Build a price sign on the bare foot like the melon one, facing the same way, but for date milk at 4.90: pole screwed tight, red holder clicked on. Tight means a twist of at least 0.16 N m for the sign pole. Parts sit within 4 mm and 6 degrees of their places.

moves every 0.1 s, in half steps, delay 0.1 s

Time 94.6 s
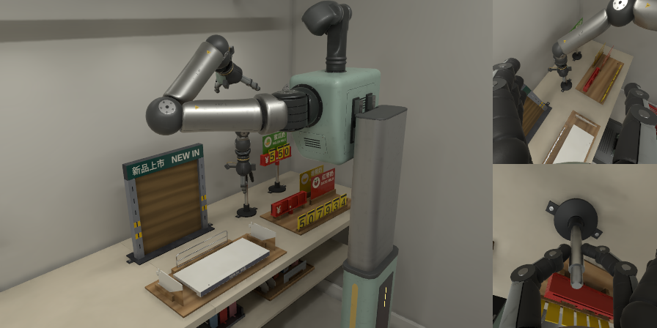C520 R489695700503600499516500599010t500487644i523597633m500515645r477597634e547577687 L486558619521552583596506472126t500576645i523426647m500426647r477426647e445559501

Rt500523487i500494505m500468481r500493505
Rt500524487i500493505m500466480r500493505
R508498501500514500500t500525486i500493504m500465479r500493504
R510498502502542500500i500493504r500493504
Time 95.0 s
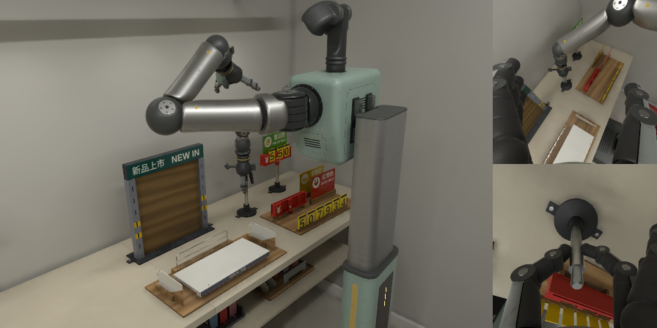C520 R489695700502600499520500598009t500488644i523589639m500514645r477590639e547577687 L486558619521552583596506472126t500576645i523426647m500426647r477426647e445559501

R510498502502570500500i500493504r500493504
R510500502502592498500i500493504r500493504
R510500500502602498500i500494503r500494503
R511500498502608498500
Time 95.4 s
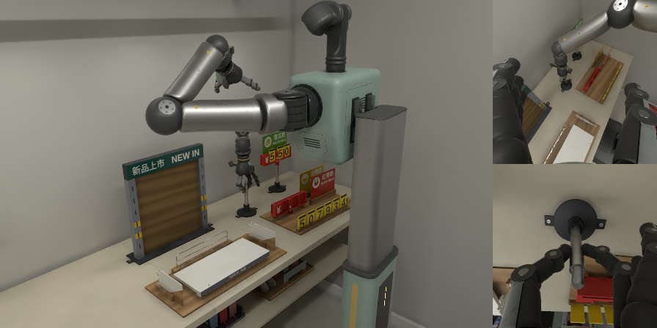C520 R489695701502600500573499569009t500488643i523582644m500514645r477582643e549581688 L486558619521552583596506472126t500576645i523426647m500426647r477426647e445559501

R511500496500608498500i500497501r500497501
R511500494500608498500i500497501r500497501
R509500493502608498500
R510500491502608498500
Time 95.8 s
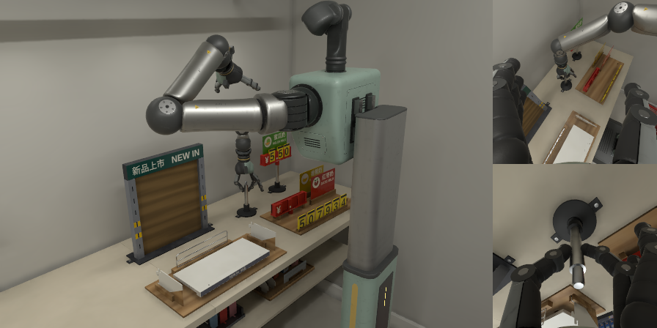C520 R489694702502600500600498496009t500488643i523578645m500515645r477578645e552587688 L486558619521552583596506472126t500576645i523426647m500426647r477426647e445559501

R508500491502606500500
R506502491502608500500
R504502490502606498500
R502502490500606498500
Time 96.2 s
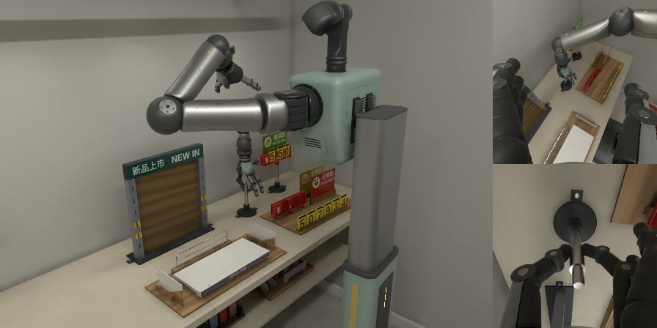C520 R490694702502600500567499426009t500488643i523578645m500515645r477578645e554591688 L487558619521552583596507472126t500576645i523426647m500426647r477426647e445559501

R502502490502606500500
R499502492502606500500
R499502494502606498500
R497502493502606498500
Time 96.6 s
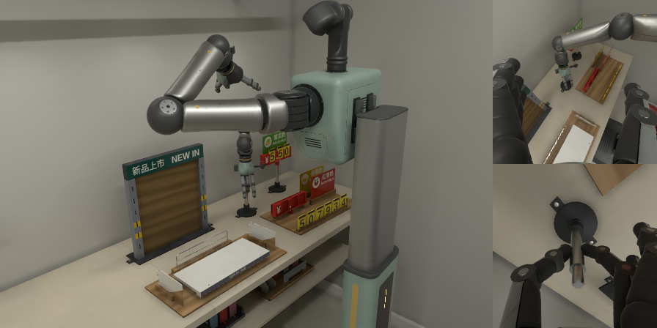C520 R490694701502600500496500400009t500488643i523577645m500515645r477578645e555596687 L487558619521552583596507472126t500576645i523426647m500426647r477426647e445559501

R497502495504608501500
R496502497504608501500
R496502499504608501500
R498502502504608499500
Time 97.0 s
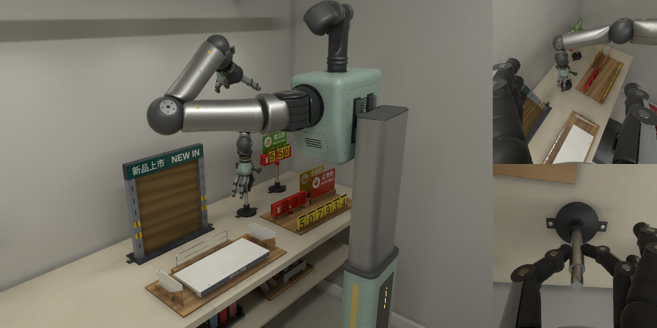C520 R490694700502600500420501440009t500488643i523577645m500515645r477578645e556600686 L487558619521552583596507472126t500576645i523426647m500426647r477426647e445559501

R498504502504606499500
R499504504504608499500
R501504506504608499500
R503504507504608499500
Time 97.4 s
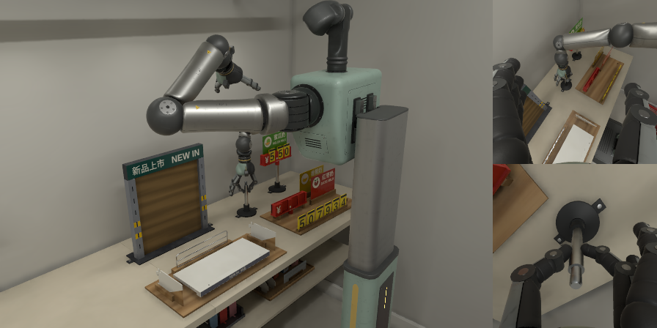C520 R489694700502600499401502514009t500488643i523577645m500514645r477578645e556603684 L486558618521552583596506472126t500576645i523426647m500426647r477426647e445559501

R505504507504608499500e497506495
R507504507504608499500
R509504508504608499500
R511504506505608497500
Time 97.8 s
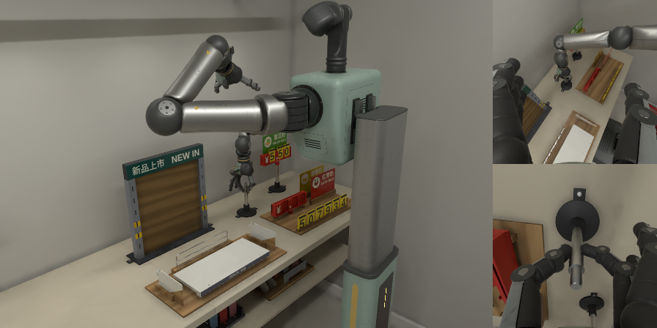C520 R488694700501600500433501574009t500488643i523577645m500514645r477578645e557605683 L486558619521552583596506472126t500576645i523426647m500426647r477426647e445559502

R513504506503598496500t500513495m500481492
R515504505502582498500t500499500m500499500
R518506503502554498500m500500501
R518506503500526498500m500499500
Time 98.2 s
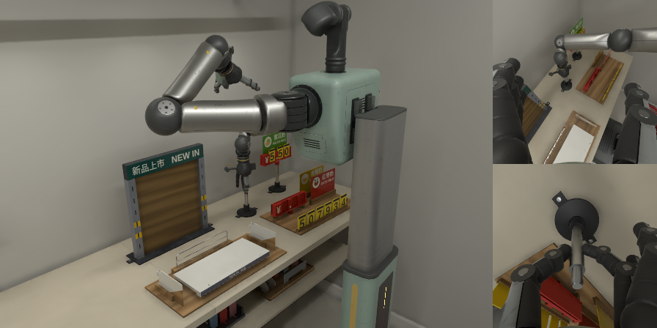C520 R488695701502600500484500599014t500486644i523577645m500518646r477578645e557607682 L486558619521552583596506472126t500576645i523426647m500426647r477426647e445559502

Rt500500499m500499499
hold
Rt500499499m500500499
hold
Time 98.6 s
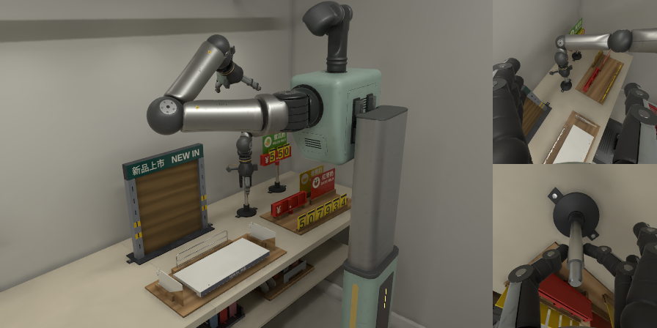C520 R490695701502600499488501599015t500485643i523577645m500517645r477578645e557608682 L487558619521552583596506472126t500576645i523426647m500426647r477426647e445559502

hold
R499496496
hold
hold
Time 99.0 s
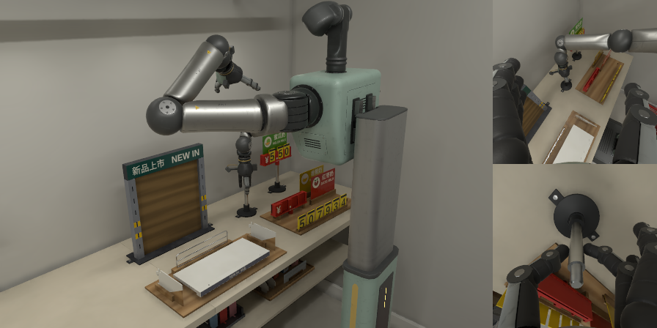C520 R489695701502600499488501599017t500484643i523577645m500518645r477578645e557607681 L487558619521552583596506472126t500576645i523426647m500426647r477426647e445559501

hold
R502498498500472500500
R502496498498440502500
R502496498496414501500m500498499
R502498500496400501500
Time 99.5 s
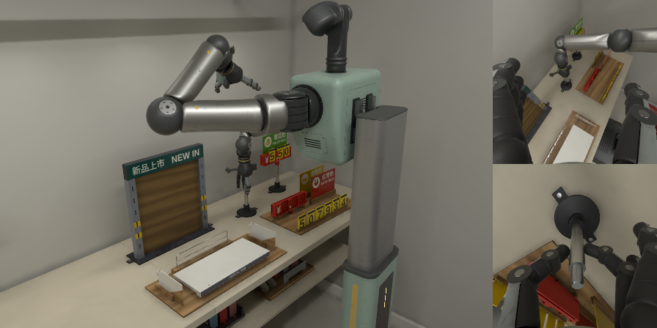C520 R489695701502600499451502587017t500484643i523577645m500519645r477578645e557606682 L487558619521552583596506472126t500576645i523426647m500426647r477426647e445559501

R502498498498394502500
R504496499498392502500m500498499
R504496501496390501500
R504498501496390501500m500498500
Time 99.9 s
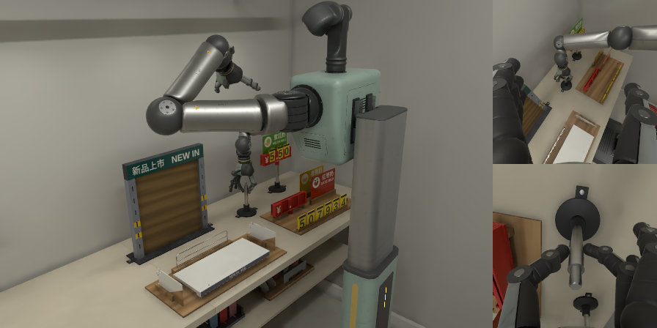C520 R489695700502600500406502535016t500484643i523577645m500518645r477578645e556603684 L486558619521552583596506472126t500576645i523426647m500426647r477426647e445559501

R502498500498392502500t500501501m500498500
R502498500498392502500
R502496500496392501500m500499500
R502496500496390501500m500500501
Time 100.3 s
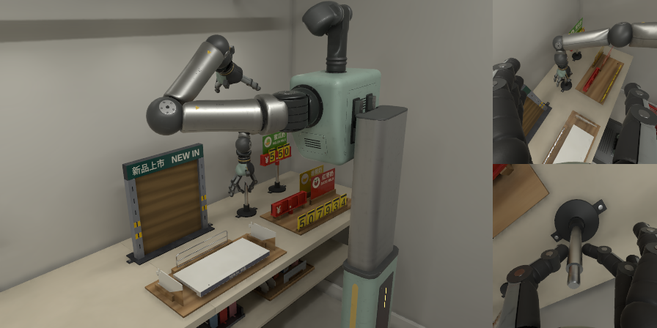C520 R489695700502600500410502456016t500483644i523577645m500517645r477578645e556600685 L487558619521552583596506472126t500576645i523426647m500426647r477426647e445559501

R502498500498390502500t500503499
R500498500498394502500m500501500
R500496498498410502500
R503496496498430500500t500504498e488482500
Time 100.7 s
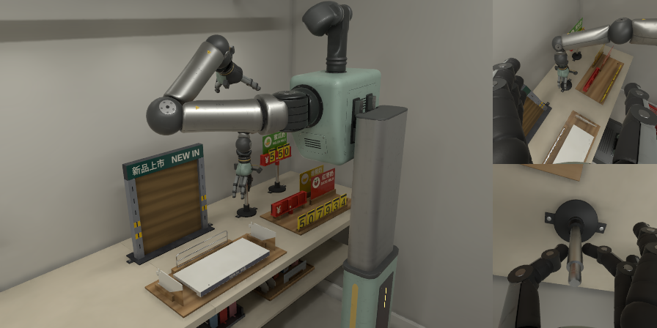C520 R489695701502600500469500405016t500483644i523577645m500517645r477578645e555597686 L487558619521552583596506472126t500576645i523426647m500426647r477426647e445559501

R503498496498462500500
Rm500499500
Rm500498500
hold
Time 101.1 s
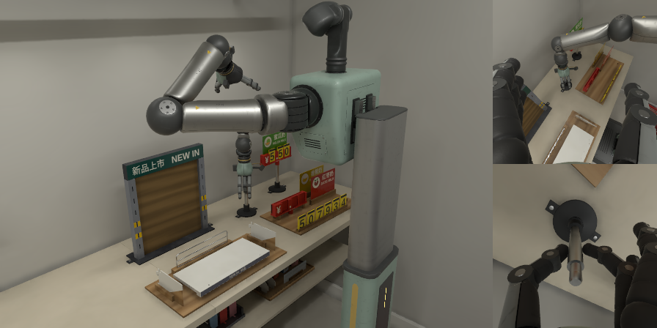C520 R489695701502600500492500400015t500484644i523577645m500517645r477578645e554596687 L487558619521552583596506472126t500576645i523426647m500426647r477426647e445559502

Rt500499501i500525484m500502502r500525484
Rt500503499i500524485m500496499r500524485
Rt500513495i500516490m500480492r500516490
Rt500523488i500498502m500466481r500498502
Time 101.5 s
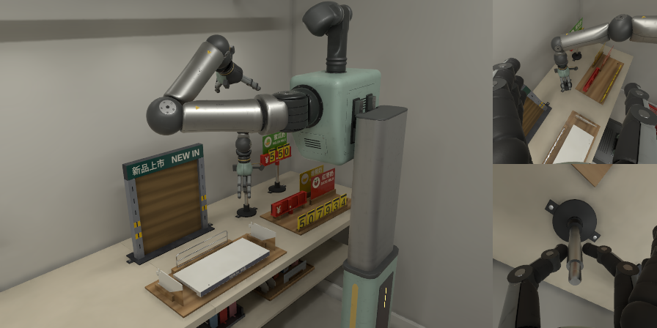C520 R489695701502600499492500400014t500483644i523599632m500515645r477599632e554596687 L487558619521552583596506472126t500576645i523426647m500426647r477426647e445559502

Rt500526487m500466480
Rt500527486i500494505m500466480r500494505
Ri500493505r500493505
Ri500496503
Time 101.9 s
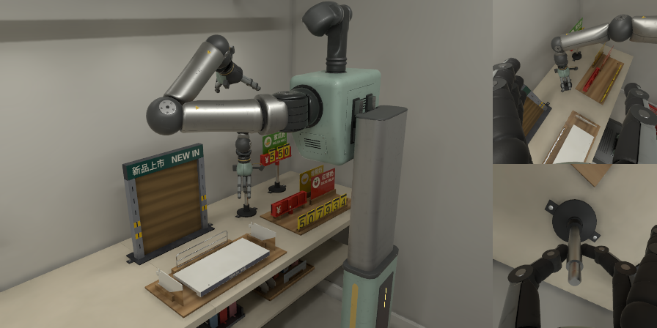C520 R489695701502600499492500400011t500485644i523592638m500513645r477592638e554596687 L487558619521552583596506472126t500576645i523426647m500426647r477426647e445559501

R502496498500504500500t500526487r500497502
R503498496502524500500i500499501r500498501
R503498496502550500500r500498501
R503498496502574500500
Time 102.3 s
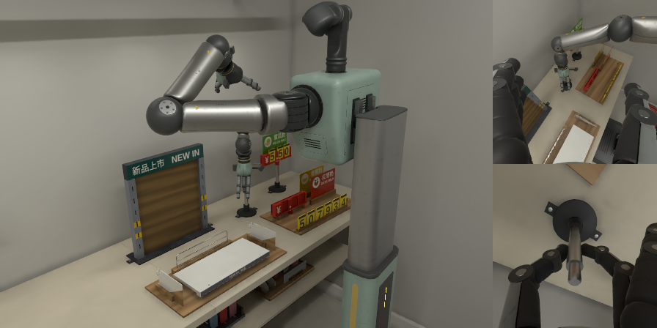C520 R489695701502600500474500403011t500485644i523589640m500513645r477588641e555597686 L487558619521552583596506472126t500576645i523426647m500426647r477426647e445559501

R503498496502590498500r500496502
R503498496502598498500
R503498496504598499500
R505498497504598499500r500496502
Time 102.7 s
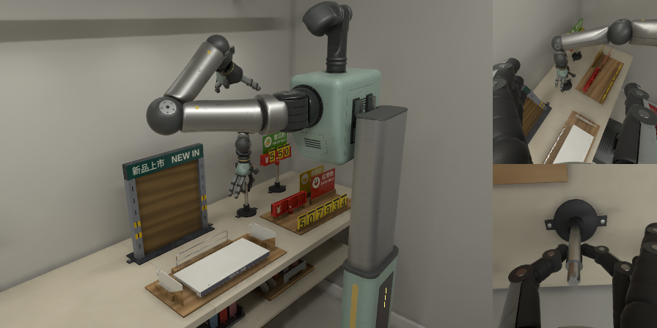C520 R489695701502600500414502450011t500485644i523589640m500513645r477584642e555600685 L487558619521552583596506472126t500576645i523426647m500426647r477426647e445559501

R505498495504598501500
R505500495502600500500
R505500495502600498500t500526486r500497501
R505500495502598498500
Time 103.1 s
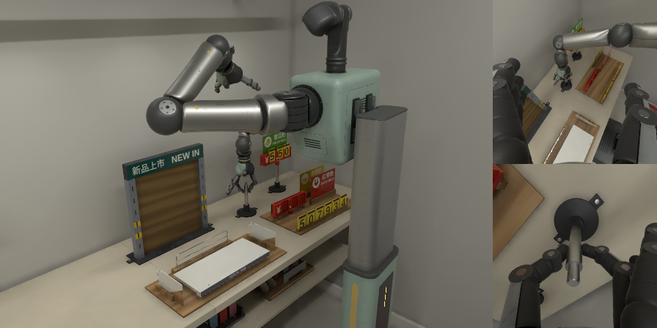C520 R489695701502600500401502511011t500485644i523589640m500514645r477581644e556603684 L487558619521552583596506472126t500576645i523426647m500426647r477426647e445559501

R505500495502594498500
R505500495502574498500r500498501
R505500495502552498500
R505500495500536498500
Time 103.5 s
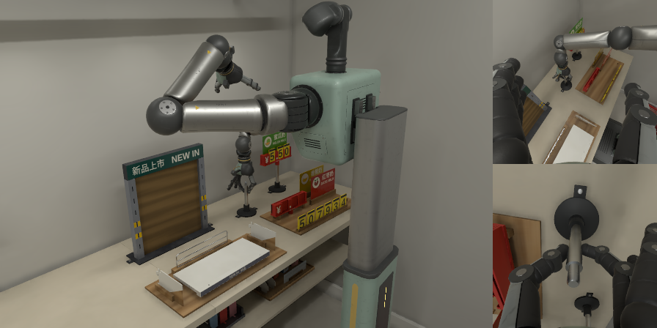C520 R489695701502600500421501561011t500485644i523589640m500514645r477578645e557605683 L487558619521552583596506472126t500576645i523426647m500426647r477426647e445559501

R505500495500528498500
R505500495500526498500
R505500495500526498500
R505500495500524500500
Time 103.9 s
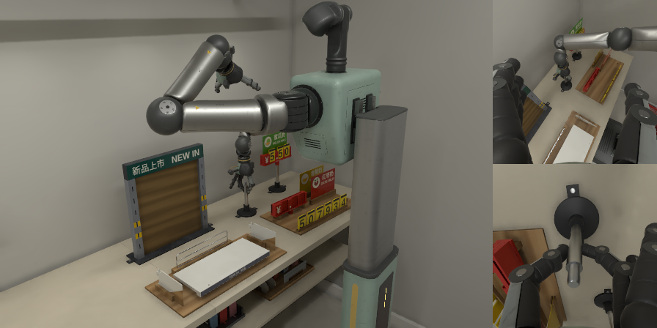C520 R489695701502600500437502577011t500485644i523589640m500514645r477578645e556606682 L487558619521552583596506472126t500576645i523426647m500426647r477426647e445559501

R505500495500524500500
R505500495500524498500
R505500495500524498500
R505500495500518500500
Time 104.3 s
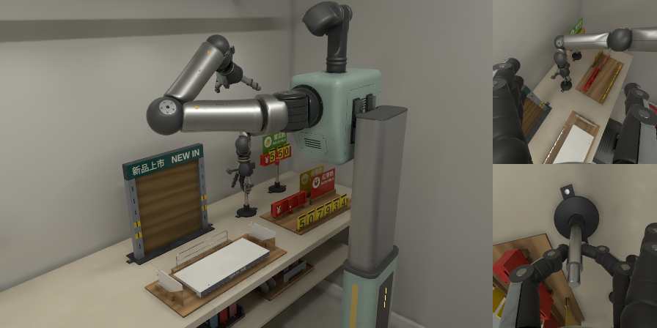C520 R489695701502600500449501586011t500485644i523589640m500514645r477578645e556606682 L487558619521552583596506472126t500576645i523426647m500426647r477426647e445559501

R505500495500512500500
R505500495500510498500
R504498499500498500500
hold
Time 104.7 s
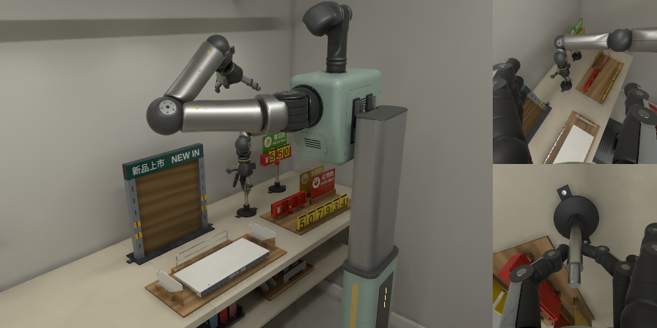C520 R489695701502600500453501588011t500485644i523589640m500514645r477578645e557607682 L487558619521552583596506472126t500576645i523426647m500426647r477426647e445559501

hold
hold
hold
R502498498500520500500
R502498498500534500500
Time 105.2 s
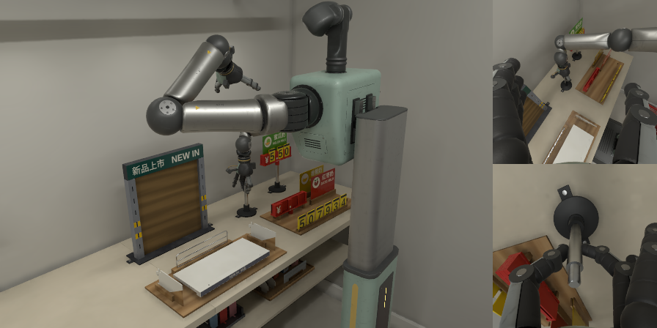C520 R489695701502600500456501590011t500485644i523589640m500514645r477578645e557607682 L487558619521552583596506472126t500576645i523426647m500426647r477426647e445559501

R505498497500524500500
hold
hold
R502498498500502500500
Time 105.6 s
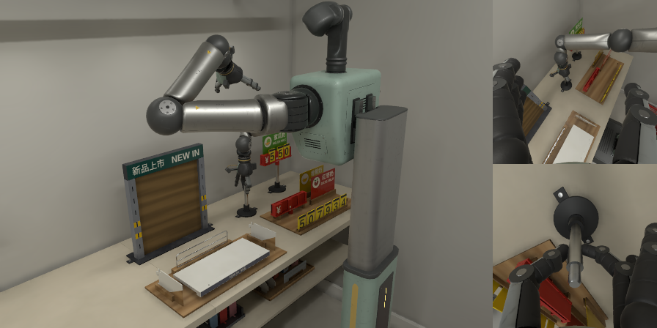C520 R489695701501600500466501594011t500485644i523589640m500514645r477578645e557607682 L486558619521552583596506472126t500576645i523426647m500426647r477426647e445559501

hold
Rt500519490m500473486
Rt500507497m500490496
Rt500499500m500500501
Rm500501500
R504498499t500499500
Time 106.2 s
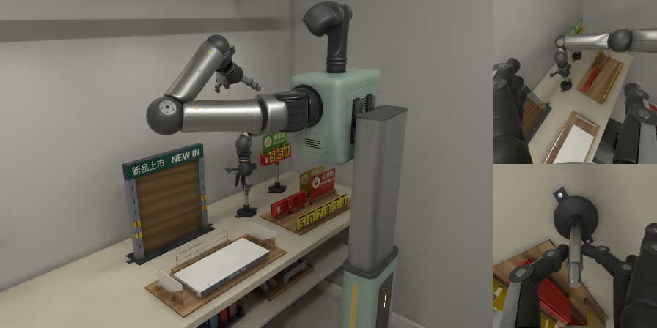C520 R489695701501600500466501594015t500483644i523589640m500516646r477578645e557607682 L487558619521552583596506472126t500576645i523426647m500426647r477426647e445559502

hold
Rt500497500m500501500
Rt500491500i500504497m500507500r500508496
Rt500487500i500507495m500513500r500514492
Rt500486501i500510492m500515501r500514492
